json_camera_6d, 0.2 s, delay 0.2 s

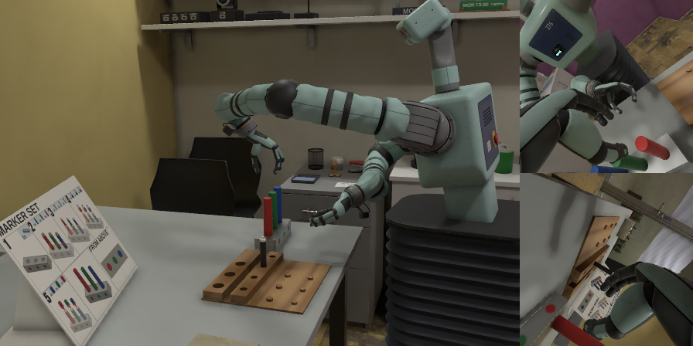R 155 130 1612, -91 32 27, -20 24 -95, 44, tips 13 11 104, 20 67 105, 6 68 105. L 19 -9 1607, 3 97 24, -99 0 11, 37, tips 13 -14 104, 20 -64 106, 6 -64 105. Base. Camera 610, -3 -97 -24
{"right": {"position": [0.155, 0.130, 1.612], "rotation": [0.364, 0.918, 0.155, -0.197, 0.239, -0.951], "gripper": 0.044, "thumb": [0.013, 0.011, 0.104], "index": [0.020, 0.067, 0.105], "middle": [0.006, 0.068, 0.105]}, "left": {"position": [0.019, -0.009, 1.607], "rotation": [-0.106, 0.238, -0.965, -0.994, 0.004, 0.110], "gripper": 0.037, "thumb": [0.013, -0.014, 0.104], "index": [0.020, -0.064, 0.106], "middle": [0.006, -0.064, 0.105]}, "base": [0.000, 0.000, 0.000]}

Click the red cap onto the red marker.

{"done": true}
